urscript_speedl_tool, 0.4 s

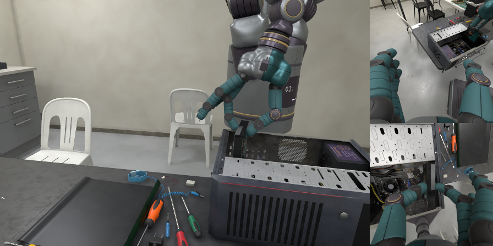R 180 253 752, -30 94 -14, -92 -24 32, 21, tips 0 -27 231, 37 124 232, 0 22 232, -37 138 227. L 748 103 819, -55 54 -64, -75 1 66, 202, tips 0 120 232, 37 -117 234, 0 -117 234, -37 -117 234. Camera 489, 0 31 95, 100 -2 0

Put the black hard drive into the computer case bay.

speedl(in_tool([-0.020, -0.025, 0.105, 0.00, 0.00, 0.00]), a=5) # right
rq_move(248) # right
set_thumb([0.000, 0.000, 0.000]) # right
set_index([0.000, 0.000, 0.000]) # right
set_middle([0.000, 0.000, 0.000]) # right
set_ring([0.000, 0.000, 0.000]) # right
speedl(in_tool([0.000, 0.000, 0.000, 0.00, 0.00, 0.00]), a=5) # left
rq_move(0) # left
set_thumb([0.000, 0.000, 0.000]) # left
set_index([0.000, 0.000, 0.000]) # left
set_middle([0.000, 0.000, 0.000]) # left
set_ring([0.000, 0.000, 0.000]) # left
